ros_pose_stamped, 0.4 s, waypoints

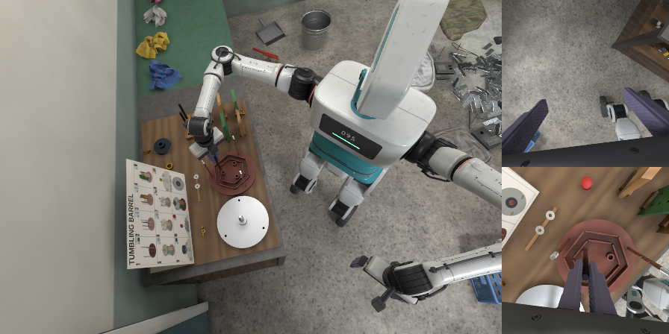R 413 -407 184, 0 -1 -100, -99 15 0, 11. L 428 311 241, 0 0 -100, 0 -100 0, 128. Base. Camera 619 81 1163, -25 -32 -91, -63 77 -10
right_pose: {position: {x: 0.4126, y: -0.4073, z: 0.1838}, orientation: {x: 0.653, y: -0.758, z: 0.004, w: 0.005}}
right_gripper: {position: 0.0109}
left_pose: {position: {x: 0.4283, y: 0.3115, z: 0.2407}, orientation: {x: -1.000, y: 0.000, z: 0.000, w: 0.000}}
left_gripper: {position: 0.1280}
base: {forward: 0.0000, left: 0.0000, turn_left: 0.000}

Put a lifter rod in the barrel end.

right_pose: {position: {x: 0.4139, y: -0.3973, z: 0.1750}, orientation: {x: 0.653, y: -0.757, z: 0.002, w: 0.002}}
right_gripper: {position: 0.0002}
left_pose: {position: {x: 0.4281, y: 0.3112, z: 0.2407}, orientation: {x: -1.000, y: 0.000, z: 0.000, w: 0.000}}
base: {forward: -0.0002, left: 0.0001, turn_left: 0.000}
